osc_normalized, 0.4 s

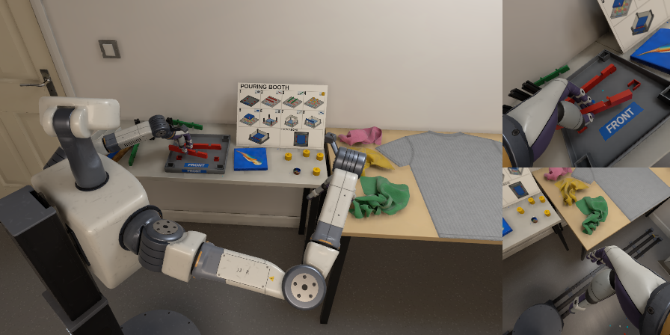R 540 -392 1075, -24 49 -84, 85 -31 -42, 96, tips 15 -12 123, 21 106 124, 4 106 125, -13 107 122, -28 104 102. L 598 336 859, 9 -18 -98, -91 -41 -1, 7, tips 14 -34 124, 24 -55 126, 6 -56 125, -10 -43 56, -22 -41 51. Base. Camera -188 -730 1846, 58 50 -65, 65 -76 -1

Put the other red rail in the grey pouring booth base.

[0.000, 0.000, 0.000, 0.000, 0.000, 0.000, -1.00, 0.000, 0.000, 0.000, 0.000, 0.000, 0.000, 0.000, 0.000, 0.000, 0.000, 0.000, 0.000, 0.000, 0.000, 0.000, 0.129, -0.174, -0.087, 0.004, -0.007, 0.350, 1.00, 0.000, 0.000, 0.000, 0.000, 0.000, 0.000, 0.000, 0.000, 0.000, 0.000, 0.000, 0.000, 0.000, 0.000, 0.000, 0.000, 0.000, 0.000]
